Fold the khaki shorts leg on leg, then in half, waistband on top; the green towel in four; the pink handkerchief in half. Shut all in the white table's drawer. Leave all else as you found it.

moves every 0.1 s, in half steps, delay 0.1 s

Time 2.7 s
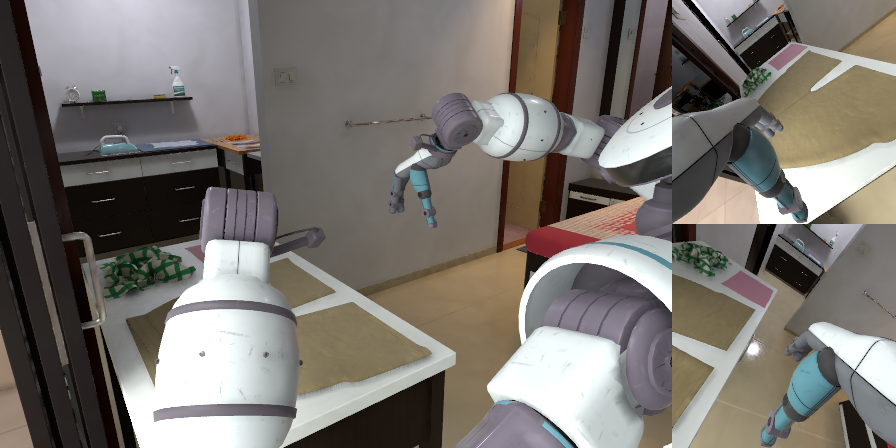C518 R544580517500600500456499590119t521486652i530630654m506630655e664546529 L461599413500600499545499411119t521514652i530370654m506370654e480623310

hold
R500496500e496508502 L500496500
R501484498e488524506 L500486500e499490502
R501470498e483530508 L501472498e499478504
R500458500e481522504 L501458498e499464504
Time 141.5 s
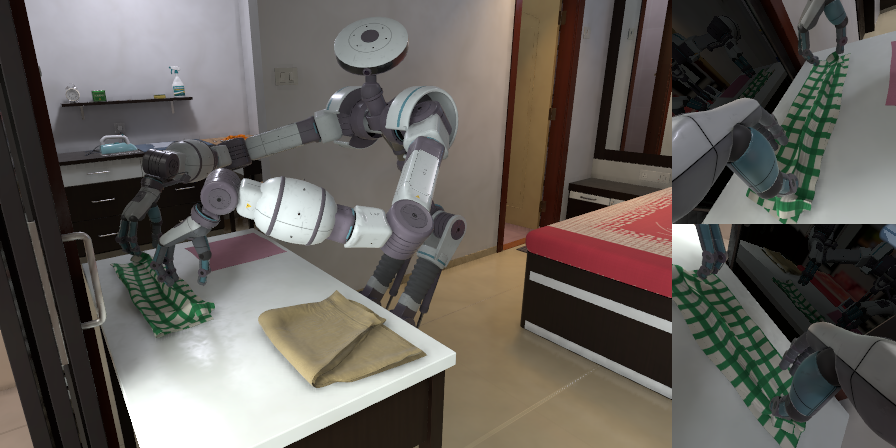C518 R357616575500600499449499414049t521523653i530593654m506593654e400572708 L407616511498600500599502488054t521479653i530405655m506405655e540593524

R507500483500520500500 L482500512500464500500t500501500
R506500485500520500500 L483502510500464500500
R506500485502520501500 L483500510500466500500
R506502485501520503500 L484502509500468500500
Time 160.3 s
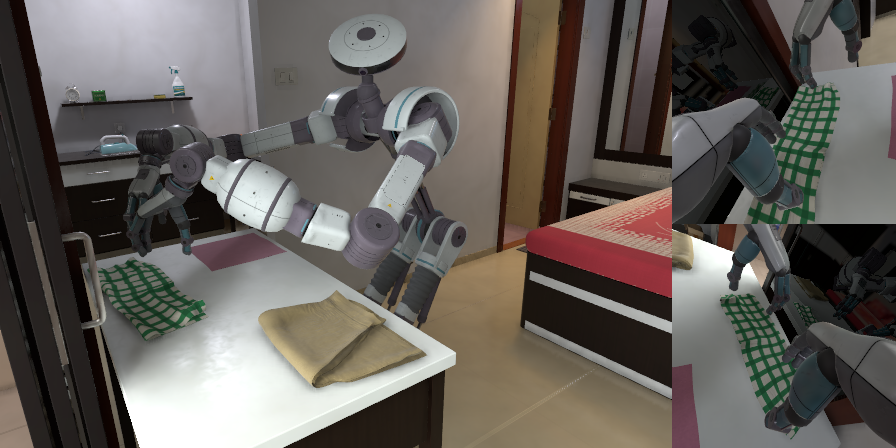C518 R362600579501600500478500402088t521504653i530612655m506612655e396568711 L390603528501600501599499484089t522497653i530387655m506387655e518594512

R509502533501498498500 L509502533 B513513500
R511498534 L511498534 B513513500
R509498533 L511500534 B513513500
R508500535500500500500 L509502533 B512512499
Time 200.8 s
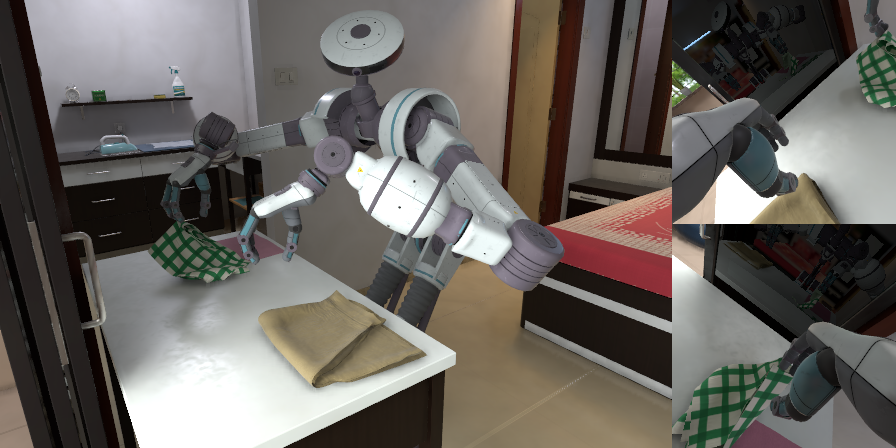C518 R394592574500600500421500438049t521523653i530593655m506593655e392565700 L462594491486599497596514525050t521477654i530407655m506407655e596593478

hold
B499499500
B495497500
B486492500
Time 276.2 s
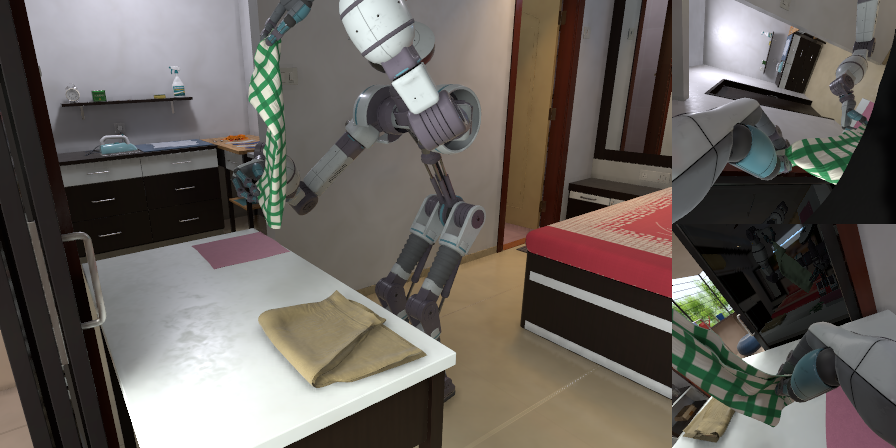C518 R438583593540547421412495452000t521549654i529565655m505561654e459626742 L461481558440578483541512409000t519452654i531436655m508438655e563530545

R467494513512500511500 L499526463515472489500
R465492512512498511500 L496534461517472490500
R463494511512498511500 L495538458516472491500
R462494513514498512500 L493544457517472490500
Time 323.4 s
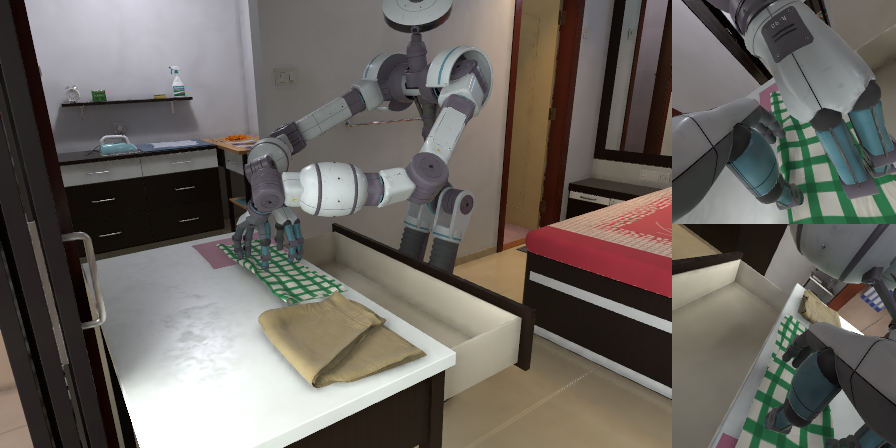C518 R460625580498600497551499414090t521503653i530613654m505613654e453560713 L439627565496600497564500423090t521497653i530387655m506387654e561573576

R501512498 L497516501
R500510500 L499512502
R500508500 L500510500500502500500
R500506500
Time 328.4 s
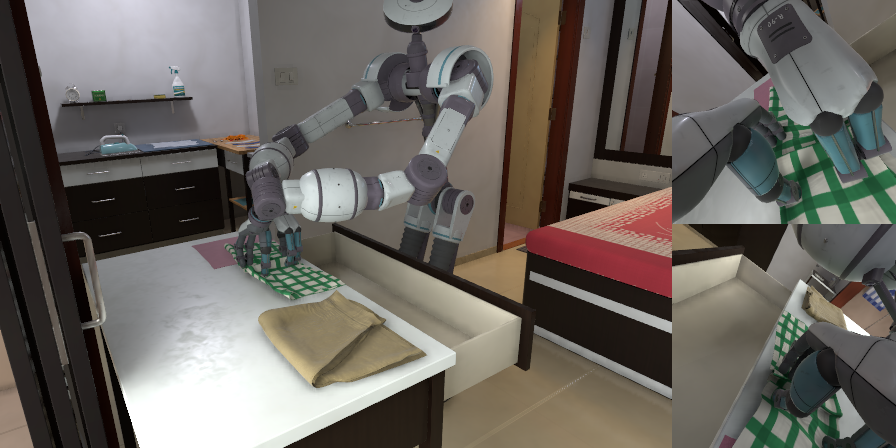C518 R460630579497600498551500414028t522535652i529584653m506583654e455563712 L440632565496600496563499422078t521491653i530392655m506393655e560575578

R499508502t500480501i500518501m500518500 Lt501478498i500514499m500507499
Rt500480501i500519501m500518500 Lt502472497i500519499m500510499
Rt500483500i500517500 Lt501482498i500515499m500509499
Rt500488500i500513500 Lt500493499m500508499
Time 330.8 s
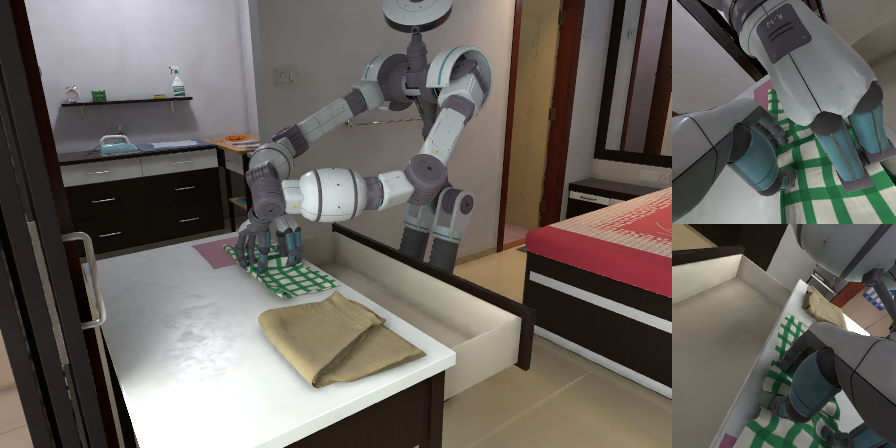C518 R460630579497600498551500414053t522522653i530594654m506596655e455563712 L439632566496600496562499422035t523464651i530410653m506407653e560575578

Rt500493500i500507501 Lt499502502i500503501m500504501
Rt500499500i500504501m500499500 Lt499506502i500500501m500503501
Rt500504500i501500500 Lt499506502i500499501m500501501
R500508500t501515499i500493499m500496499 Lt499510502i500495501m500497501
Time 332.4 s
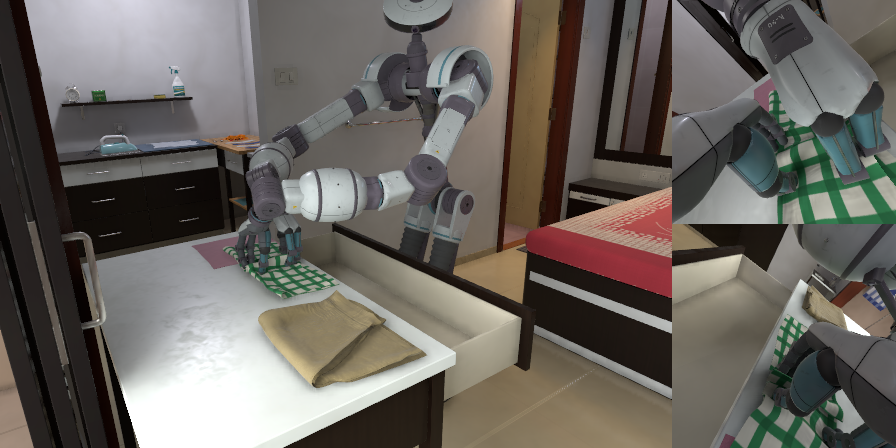C518 R460630579497600498551500414027t522536652i529581653m506586654e455563712 L439632566496600496562499422045t522473653i529407654m506408654e560575578

R498508499t500488501i501511501 Lt502480495i500515498
Rt500491500i501510501 Lt500495500i500506500m500505500
Rt500493500i501508501 Lt499506503i500499501m500503500
R500508500i500507501 L501506498t498508503i500497501m500501501
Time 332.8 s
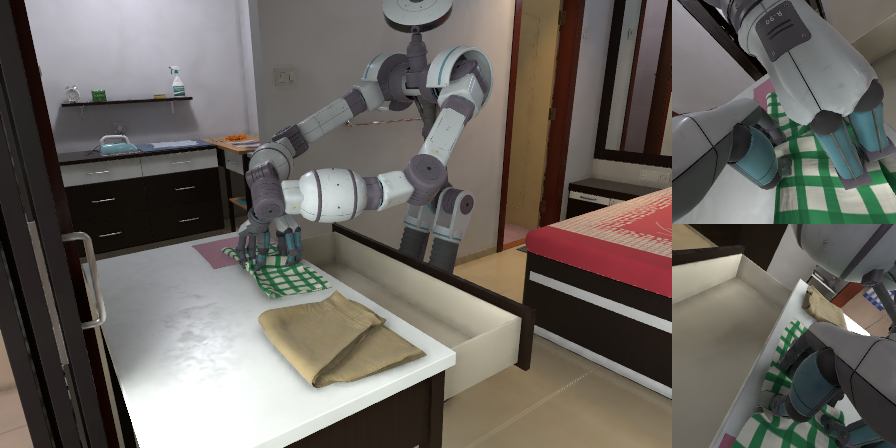C518 R460630579497600498551500414048t521523653i530591654m506592654e455563712 L439633565496600495563499422011t523451648i529423652m506417652e560575578

Ri500506501 L501508498t499507503i500497502m500501501
Rt500501500i500503501 Lt499506502
Rt501509500i500497500m500498500 Lt499505502i500496502
Rt501517498i500491499m500496499 Li500497501
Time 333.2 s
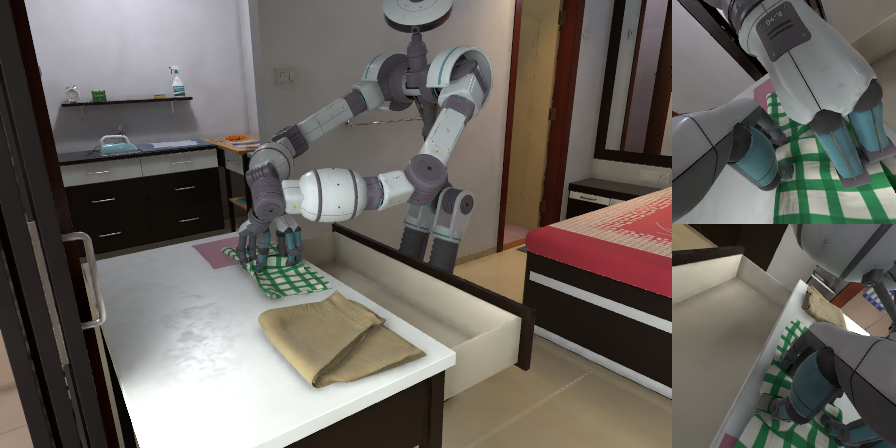C518 R460630579497600498551500414052t521521653i530594654m506592654e455563712 L440632565496600495563499422019t522459651i529422653m506418653e560575578

Rt501522497i500487498m500494499 Lt500503501i500496501m500501501
Rt501515497m500495499
R497506501t501512497i500490498m500494499 Lt500503501i500495502m500500501
R497506501t500503500i500495500m500495500 Lt500507501i501493501m500496500
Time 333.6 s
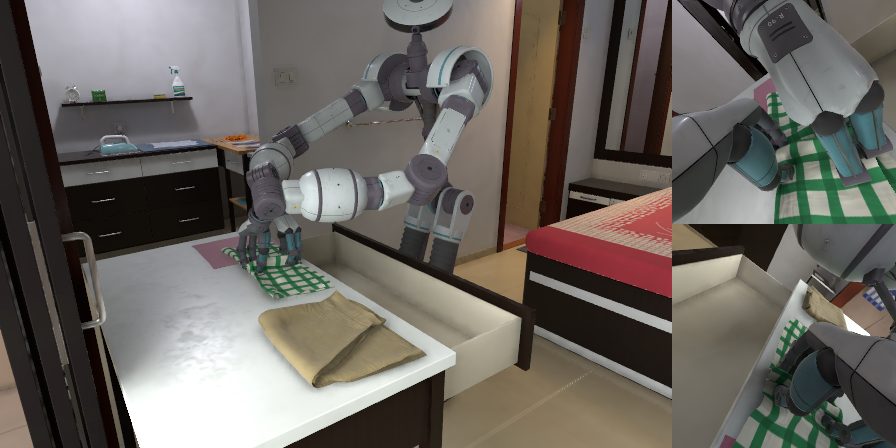C518 R460630579497600498551500414022t523541650i530582653m506586653e455563712 L440632565496600495563499422021t521461652i529422653m506419654e560575578

Rt499497502i500499501m500498501 L500508500t500511501i501490501m500493500
R498506499t499494502m500499501 L500508500t500511501i500489501m500493500
Rt499495502i500502501m500499501 Lt500510500i500490501
Rt499496501 Lt500508500i500492501
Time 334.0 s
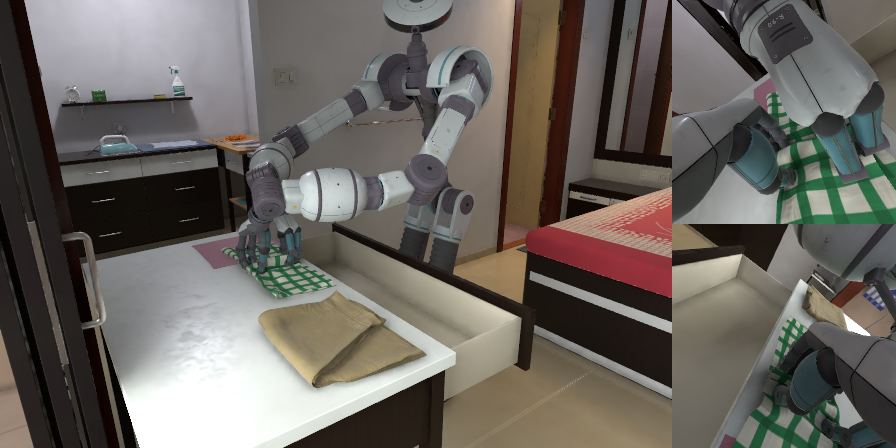C518 R460630579497600498551500414020t522540651i530579653m506583654e455563712 L440632565496600495562499422037t521470653i530415654m506412654e560575578

Rt500497501 Li500493501
Rt500497501 Lt500502500i500494501m500501500
Rt500497501i500503501 Lt500496500i500501501m500503500
Rt500495501i500505501m500502500 Lt501491499i500502500m500502499
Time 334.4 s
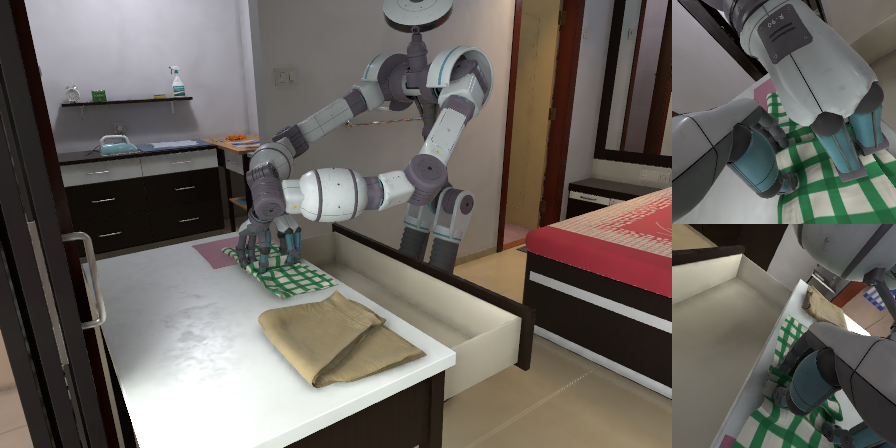C518 R460630579497600498551500414022t522538652i530579653m506582654e455563712 L440632565496600495563499422044t521476653i530411654m506411655e560575578

Rt500493501i500507501m500504500 Lt502479496i500510498m500506498
Rt500492501 Lt503469491i500519495m500510497
Rt499492501i500507502
Rt499493501i500506502 Lt501488497i500509498m500506499
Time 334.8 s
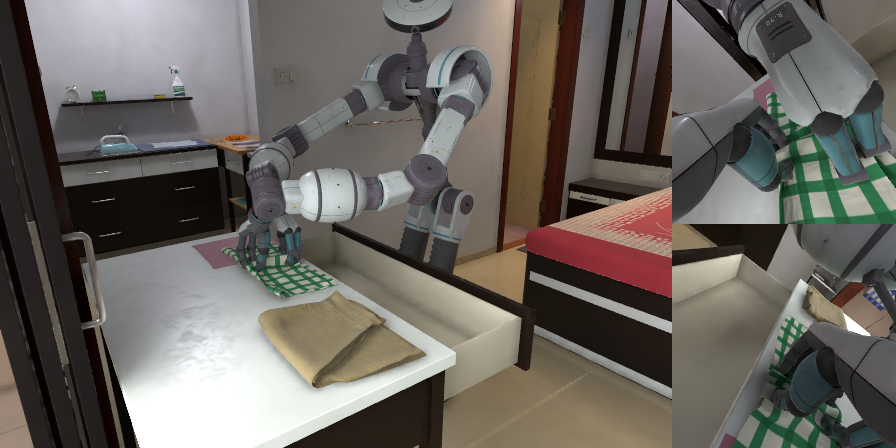C518 R460630579497600498551500414030t522533653i530583653m506586654e455563712 L440633566496600495562499422009t523451648i530424651m506419652e560575578

Rt499494501i500506502 Lt499502502i500501501m500502501
Ri501506501 L499506497t499506503i500499501
Ri501506501 Lt499508504i500498502
R500508500t500498500 L499508497t499508504m500501501
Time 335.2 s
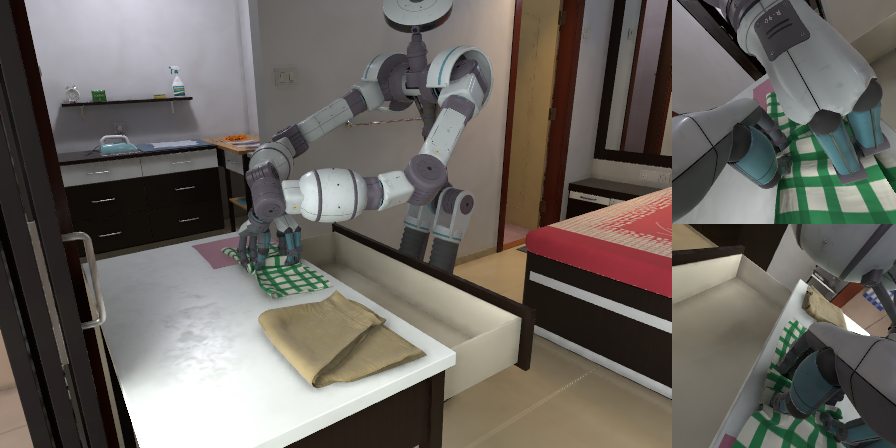C518 R460630579497600498551500414037t521528654i530585654m506586654e455562712 L440633565496600495562498422006t523451649i530426652m506423653e560575578

Lt499506503i500497502m500500501
Rt501500500 Lt499505502
Rt501505500i500497500m500497500 Lt499505501i500496501
Rt502515497i500492498m500496499 Lt500507501i500494501m500497500
Rt503527493i499484496m500492498 Lt500510502i500492502m500495501
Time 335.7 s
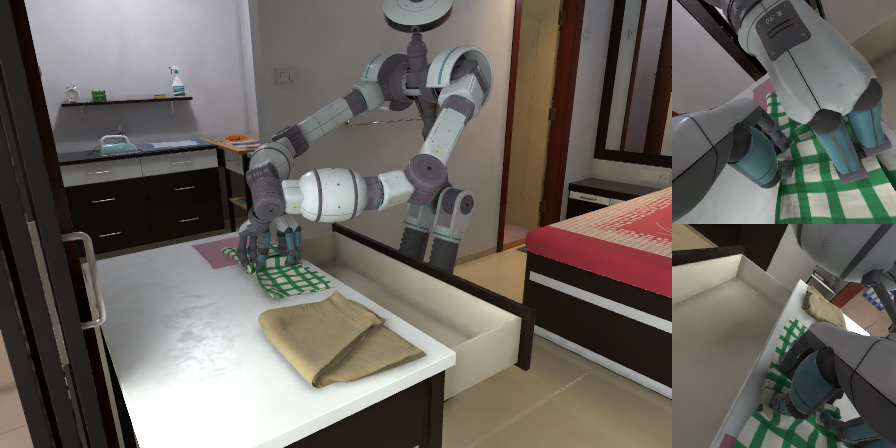C518 R460630579497600498551500414037t521528653i530587655m506586654e455563712 L440632565496600495562498422012t522456652i530426653m506423654e560575578

Rt503532490i499479494m500490497 L498508499t500510502i500492502m500494501
Rt502519494i500486497m500493498 Lt499510501i500491502
R498504499t500505499i500495499 Lt499509501i500492502m500498500
R498506499t499500501i500497501m500499501 L500508500t499508501i501492502
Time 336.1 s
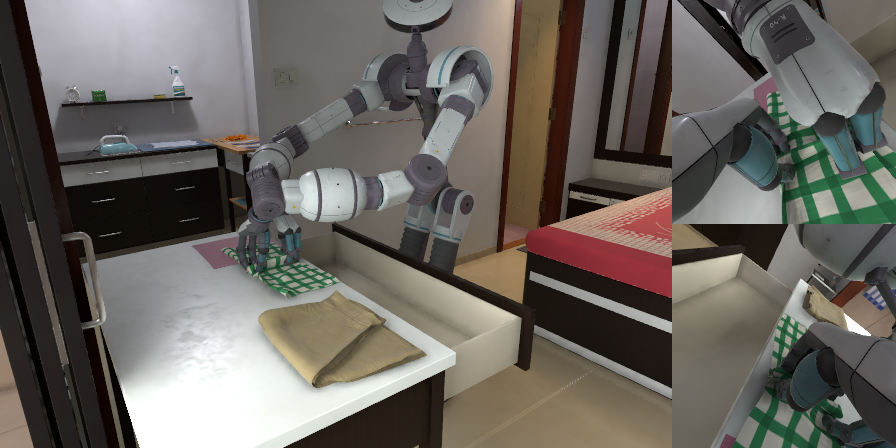C518 R460630579497600498551500414004t523551649i529573652m506577652e455563712 L439632565497600495563498422024t522464653i530421654m506417655e560575578

R498508499t499497501i500499500
Rt499496502i500501501 Li501493501
Rt499496502m500499501 L500510500t500499500i500496501m500501500
Rt499496502i500502502m500500501 Lt500496499i500499500
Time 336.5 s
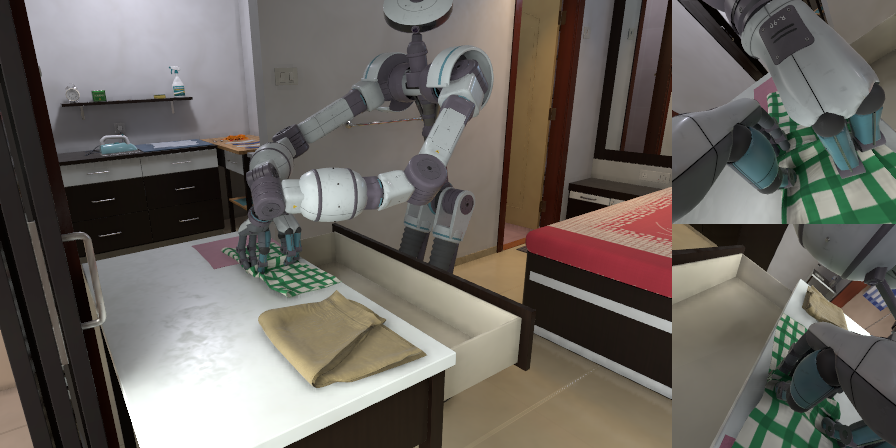C518 R460630579497600498551500414007t522547650i529572652m506576653e455563711 L440632565496600495563499422034t521471654i530417655m506417655e560575578

Rt499494502i500505502m500502501 L500508500t501486497i500507499m500504499
R497508501t499491502i500507502m500504501 Lt502476494i500514497m500507498
Rt499491502i500508502 Lt503470490i499519494m500509496
Rt500491501i501508501m500504500 Lt502479493m500507497
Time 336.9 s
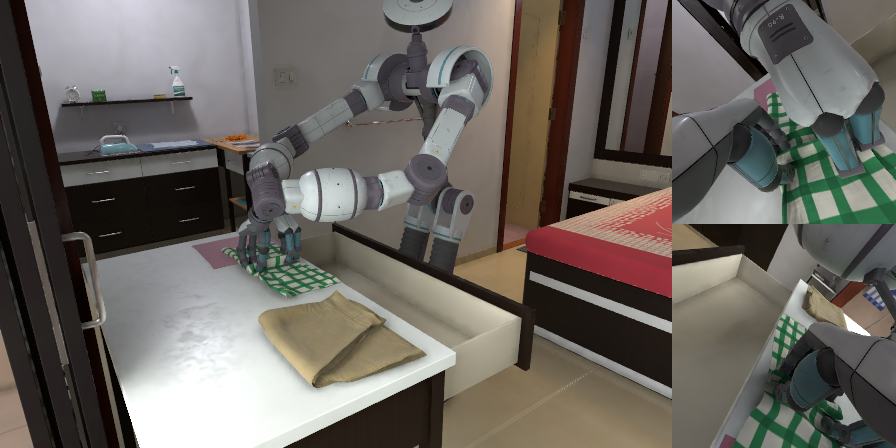C518 R460630579497600498551500414012t522543652i529573653m506577654e455563712 L440632565496600495563499422017t522459651i530422654m506420654e560575578

R498508499t500492501i501508502 L499506497t501492498i500507498m500503499
Rt500493501i501508502m500501500 Lt501500501i500502500m500501501
R500508500 Lt500503502i500501501m500500501
R500508500i500506501 L500508500t500505502i500500501
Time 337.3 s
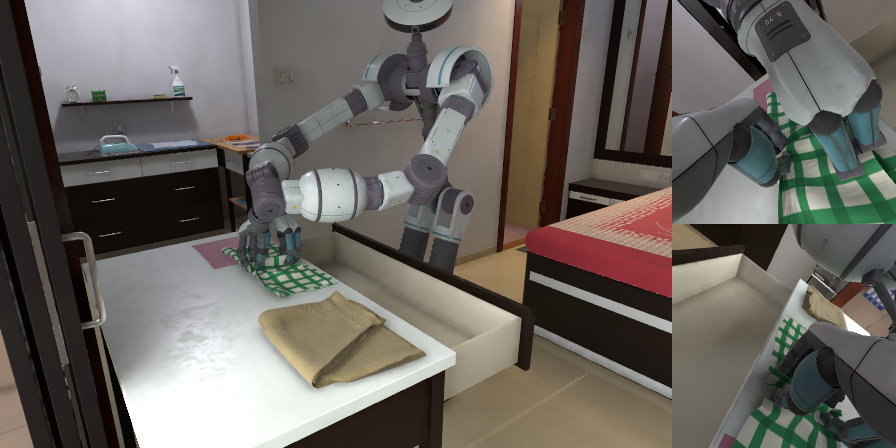C518 R460630579497600498551500414024t521535653i530579654m506581654e455562711 L440632565496600495563498422002t522449649i530428652m506424653e560575578

Rt500499500i500505501 Lt500505502i500499501m500500501
Rt500504500i500499500m500496500 Lt500505502
Rt501510498i500496499m500498499 L499510497t500506502i500496501
Rt502522494i500488497m500494498 Lt500507502i500494502m500499501
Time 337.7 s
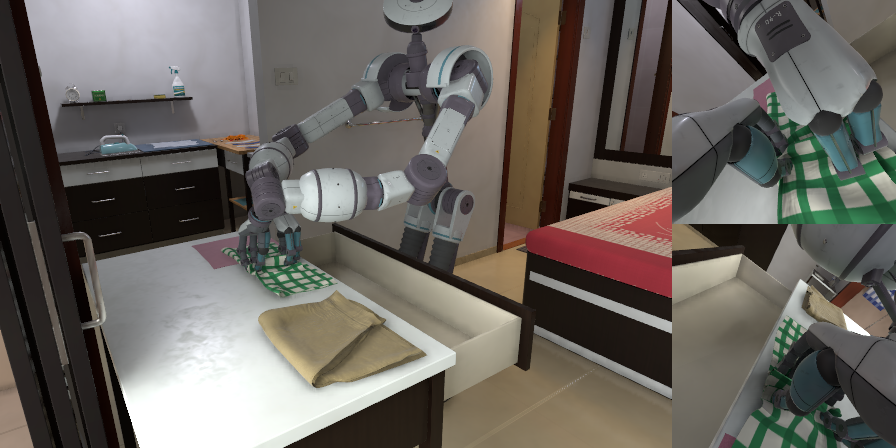C518 R460630579497600498551500414026t521534654i530580654m506580654e455563712 L440632565496600495563498422007t522453651i529429653m506424654e560575578

Rt504532488i499480493m500491496 Lt500505502i500495502
Rt503528488i499481493m500491496 L500508500t500503501
Rt503522491i499484494m500492497 L500508500t500494499i500501500m500503499
Lt501486496i500506498m500506498
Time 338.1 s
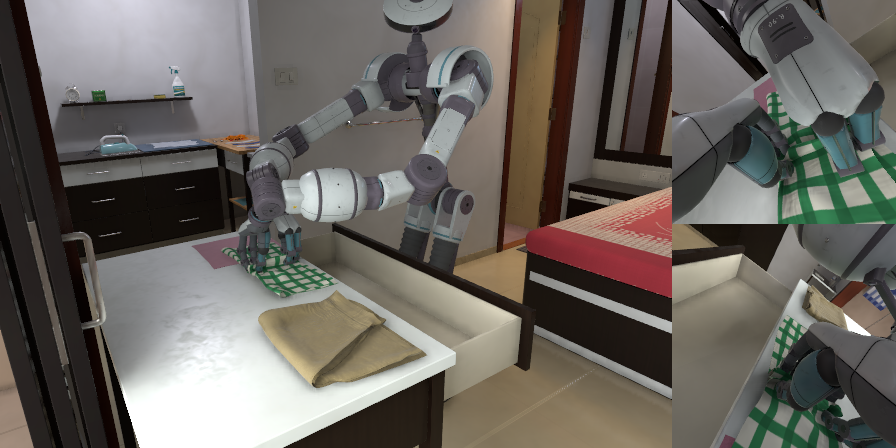C518 R460630579497600498551500414003t522549650i529572652m506574652e455563711 L440632565496600495563498422012t522458653i529427654m506423655e560575578

R497506501t503523490i500483494 Lt502484495i500508498m500506498
Rt503523491m501492498 Lt501489496i500506498
R498508499t503520492i501484495m501493498 Lt501494498i500504499
Rt503523490i500482493m501492497 Lt502485495i500510496m501505498
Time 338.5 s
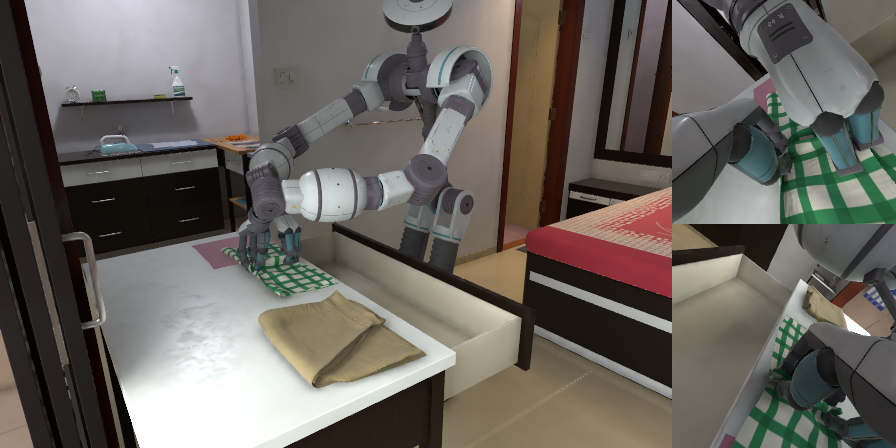C518 R460630579497600498551500414003t522550650i529572653m506574653e455563712 L440632565496600495562498422002t522451651i529429653m506427654e560575578

Rt503525489i500481493m500491496 Lt503477490i500516493m501508496
Rt503526489 Lt503474489i500518493m501509496
Lt503474488m500510496
Ri500481493m500491497 Lt503474488
R500508500i500480492 Lt503473488i499519492
Rt503527488m501490496
Lm501510496
Ri499480492m501490496 Lt503472488
hold
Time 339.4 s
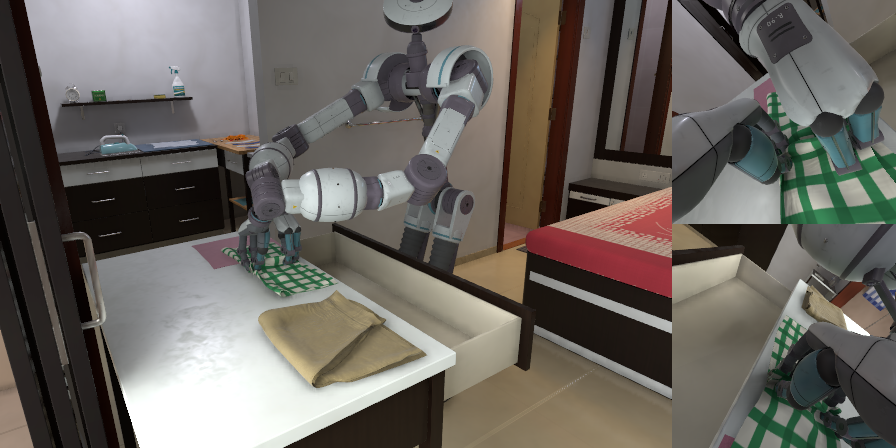C518 R460630579497600498551500414002t522549651i530572654m506573654e455563712 L439632565496600495563498422000t523449651i531430653m506428653e560575578

Li498520492
Rt503528488 Lt503472487
R497508501 Lm500511495
Li500521491
R498506499i499479492
R498502499m500490496 L499504497
R498496499 L499498497
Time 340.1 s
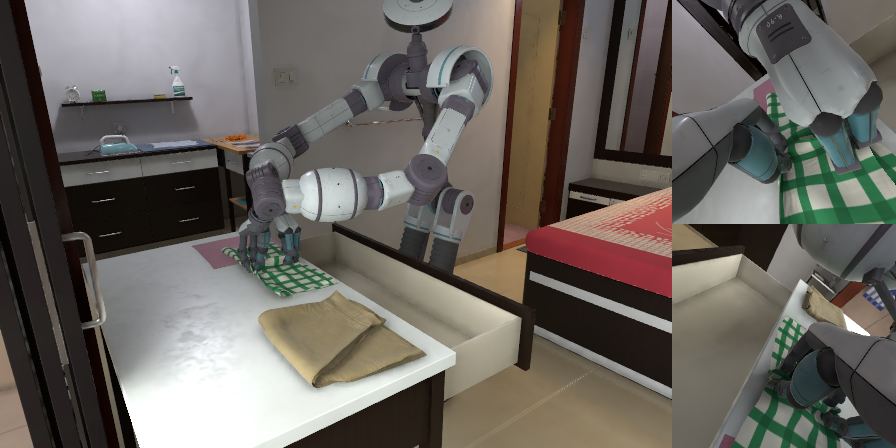C518 R460630579497600498551500414002t522549651i529572654m506573654e455563712 L440632565496600495562498422000t522449651i528429654m505429654e560575578

R497482501t504529487i501479491m501489495 L498486499
R500468500 L500470500t504471487
R500454500i501478491 L500454500
R502448501 L502446501m501510496
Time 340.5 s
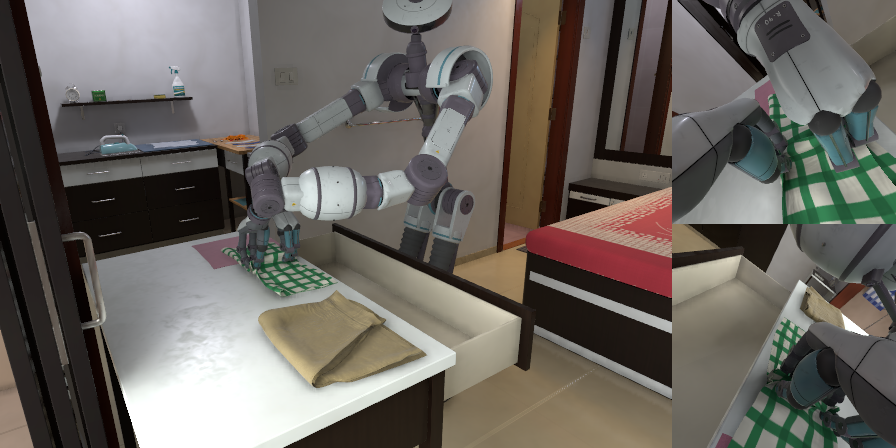C518 R460626579496600498551500414002t522549651i529572654m506572654e454561712 L439629565497600495562498422000t522449652i528429654m505430653e560574577

R502444501 L502446501
R502442501e486470503 L500444500
R500444500e486468503 L501442498
R500442500e487470501 L500442500
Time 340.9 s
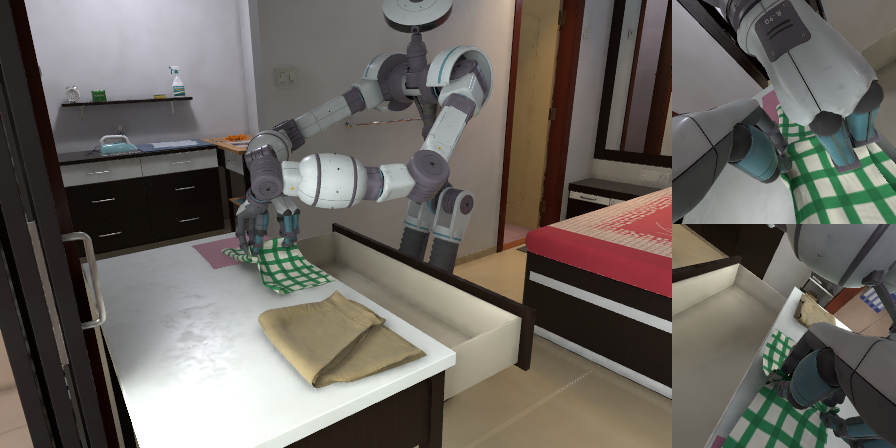C518 R460615579496600498551500414002t522549651i528571654m507571654e452556713 L439618565496600495563498422000t522449652i528429654m505430654e561571575

R500442500e488474499 L502444501i501522491
R500442500e490474500 L502442501
R500440500e491472499 L500442500m501511495
R503442499e491470499 L500442500t502470486
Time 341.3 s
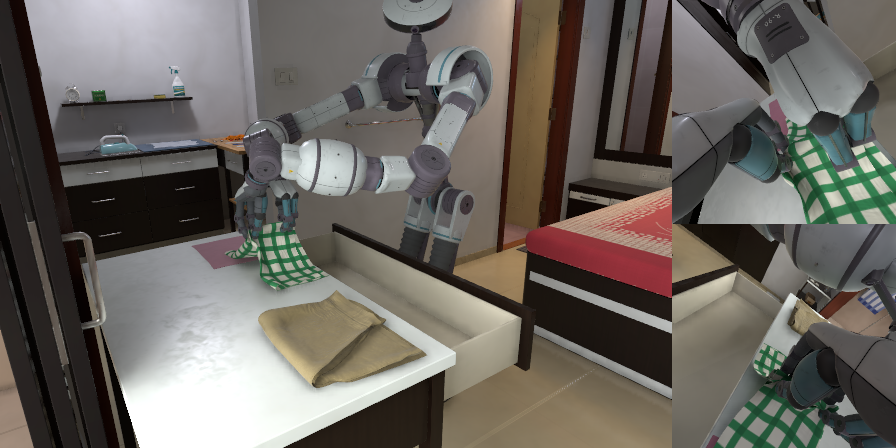C518 R460603579496600498551500414002t522549651i528571654m507571654e449550713 L440605565496600495563498422000t523449652i532430654m506430654e560567572

R502444501501500498500e491472499 L504444501501502498500
R504444501e491472499 L504442501
R504442501 L506442499
R507442500 L507442500
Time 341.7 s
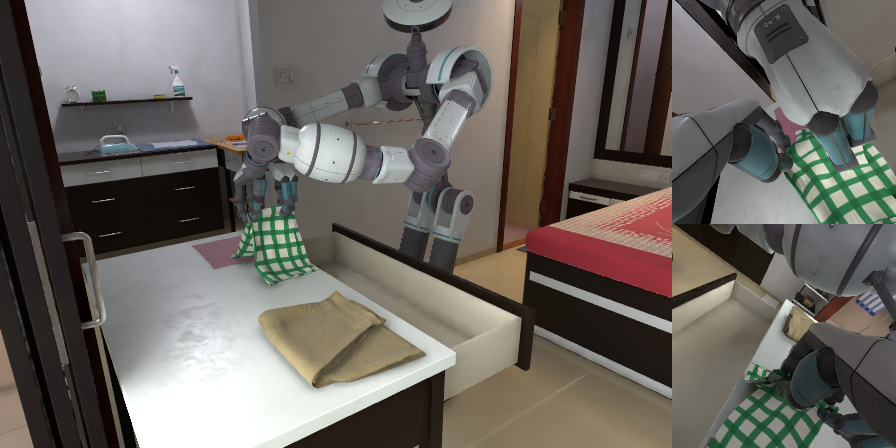C518 R460591579497600498551500414002t522549651i528571654m507571654e447544713 L440593565497600495562498422000t523449652i533431654m506431653e559562570

R509442501 L511442502
R511442502 L511444502
R509442501 L511444502
R509448501 L511448502
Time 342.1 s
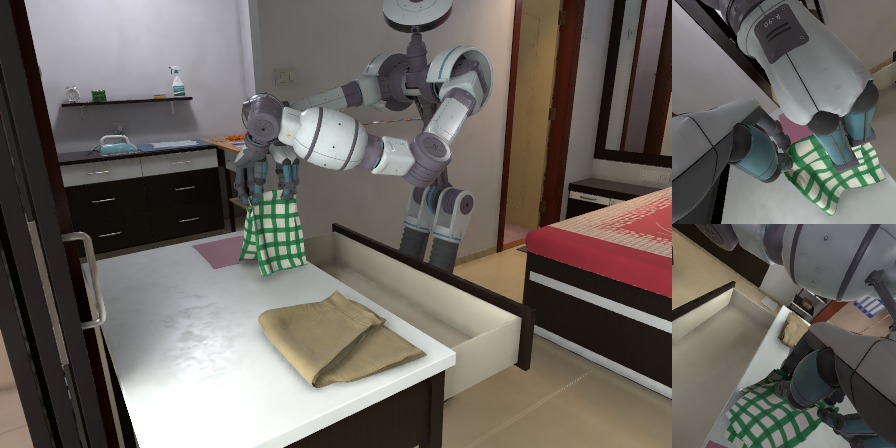C518 R462579579497600498551500414002t522549651i528571654m507571654e446539712 L442581565497600495562498422000t523449652i533431654m506431653e559558568

R509458501e494474498 L509458501
R507466500 L507466500
R504478501 L504478501
R503486499 L503486499
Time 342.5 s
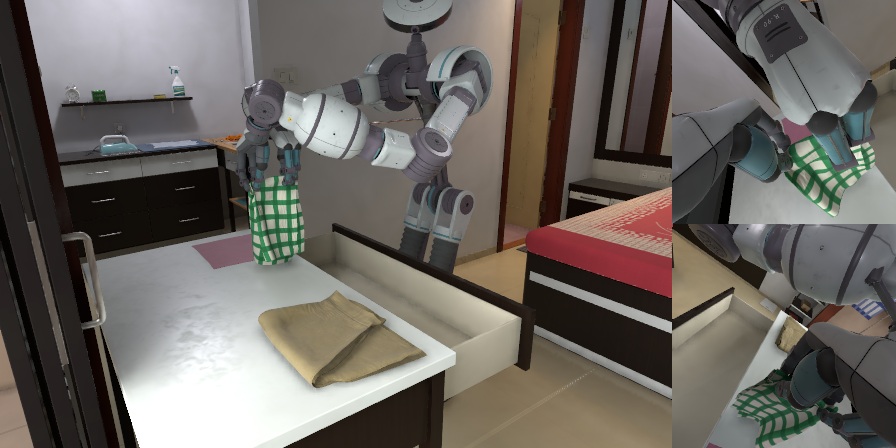C518 R464570580497600498551500414002t522549651i528571654m507571654e445534712 L443572566497600495562498422000t523449652i533431654m506431653e560555566

hold
hold
hold
hold
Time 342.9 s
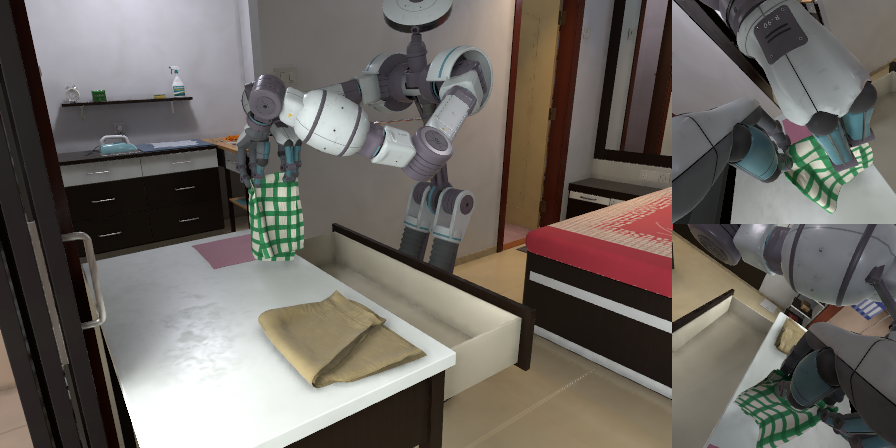C518 R464568580497600498551500414002t522549651i528571654m507571654e445533711 L444570566497600495562498422000t523449652i533431654m506431653e560554566

R500500500
hold
hold
hold
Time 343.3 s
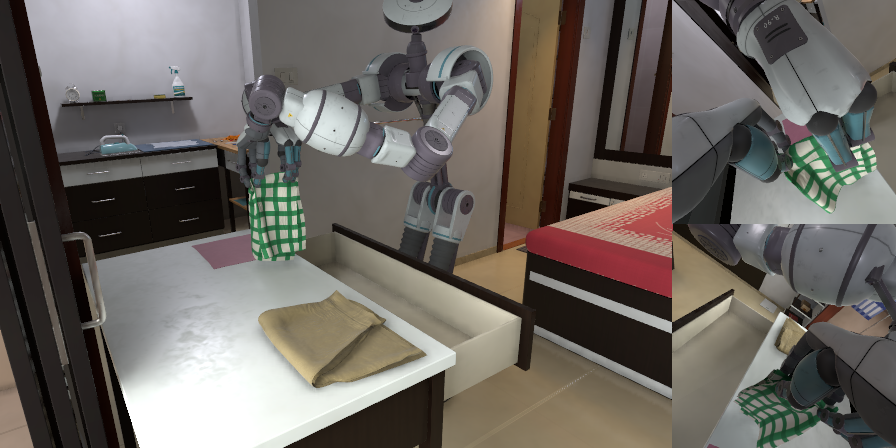C518 R464568580497600498551500414002t522549651i528571654m507571654e445533711 L444570566497600495562498422000t523449652i533431654m506431653e559554566

hold
hold
hold
hold
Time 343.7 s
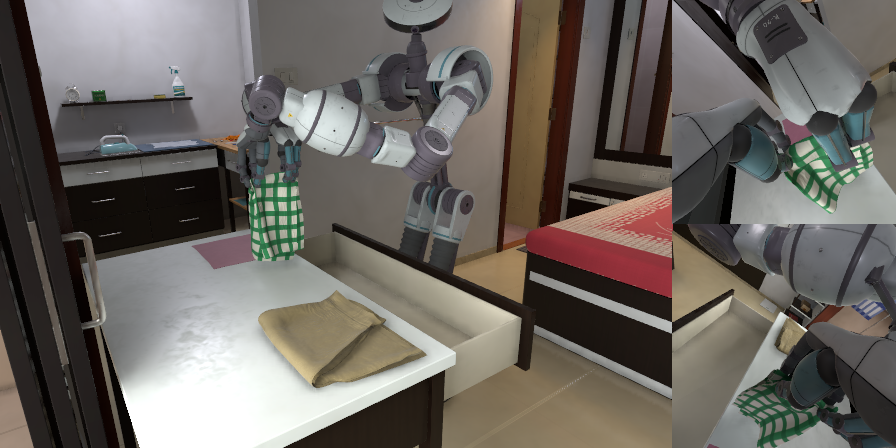C518 R464568580497600498551500414002t522549651i528571654m507571654e445533711 L444570566497600496562498422000t523449652i533431654m506431653e559554566

hold
hold
hold
hold
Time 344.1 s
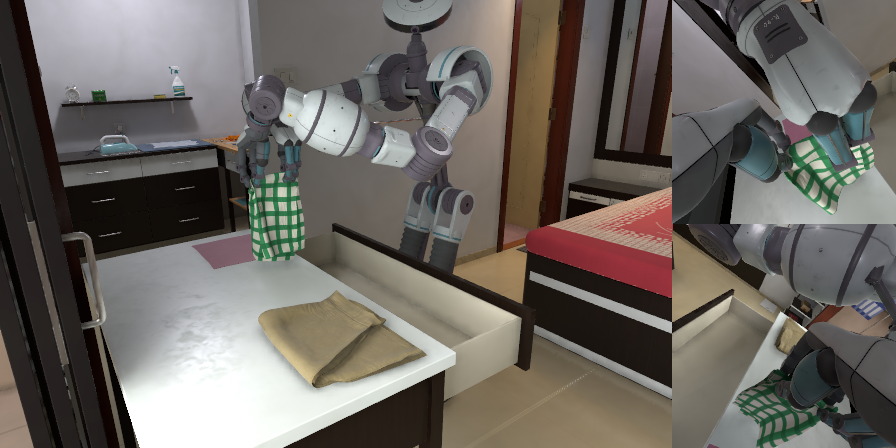C518 R464568580497600498551500414002t522549651i528571654m507571654e445533711 L444570566497600496562498422000t523449652i533431654m506431653e559554566

hold
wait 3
R502500501 L502500501
R506500502 L506500502
R514500505 L514500505
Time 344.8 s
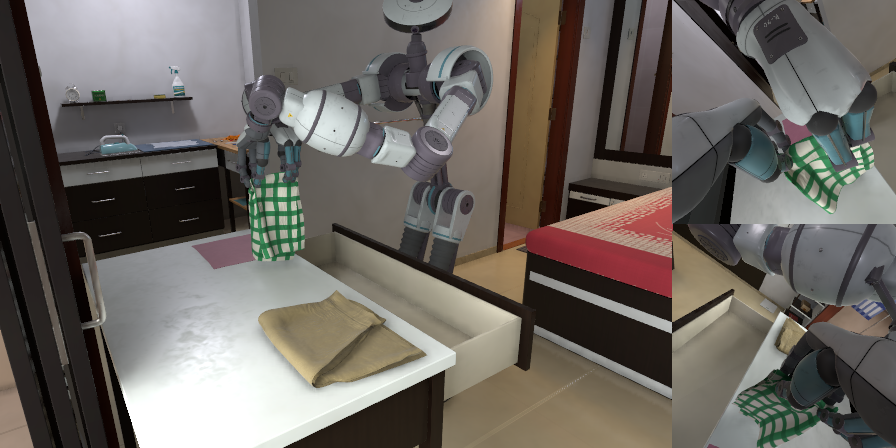C518 R464568580497600498551500414002t522549651i528571654m507571654e445533711 L444570566497600496562498422000t523449652i533431654m506431653e560554566

R519500508 L519500508
R525500510 L525500510
R532500510 L531500512e531506487
R538500512 L540502513
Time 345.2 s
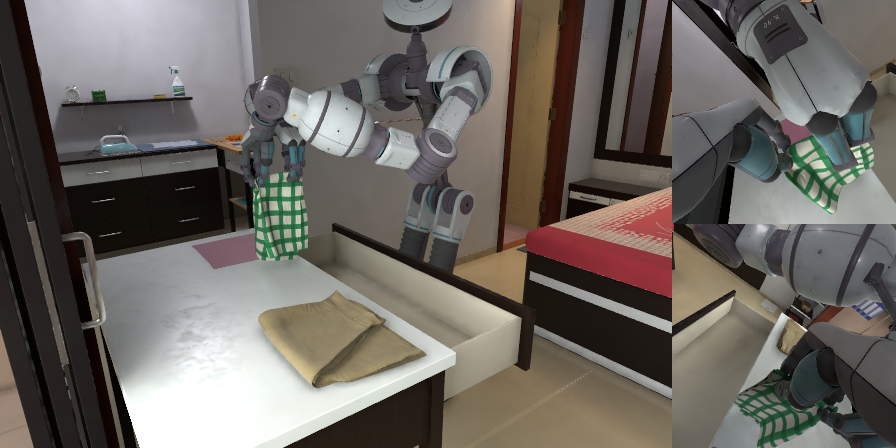C518 R468568581497600498551500414002t522549651i528571654m507571654e444534713 L447570567497600495562498422000t523449652i533431654m506431653e563556565

R545500512 L545502512
R553502515 L553502512
R559502514e497500508 L557502512
R561502513e498498503 L561502513
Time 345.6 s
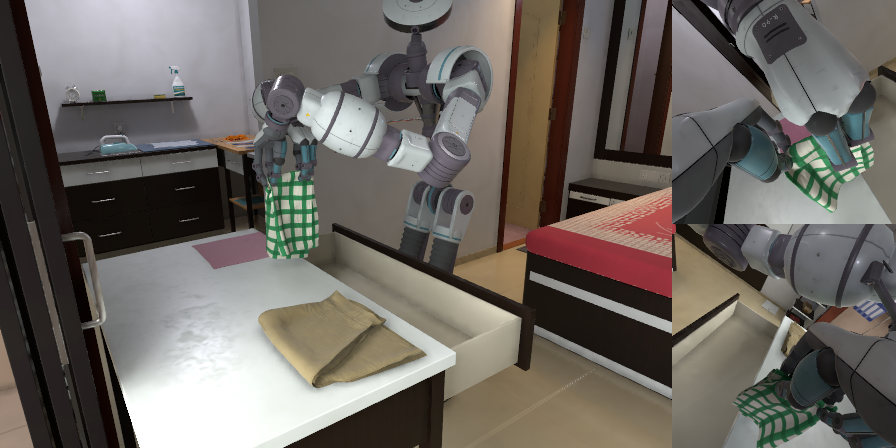C518 R476568584497600498551500414002t522549651i528571654m507571654e444535714 L456571570497600495562498422000t523449652i533431654m506431653e572558562

R563502511e500498500 L563502511
R562504509 L563504507
R561504506 L561506506
R560506505 L560506505
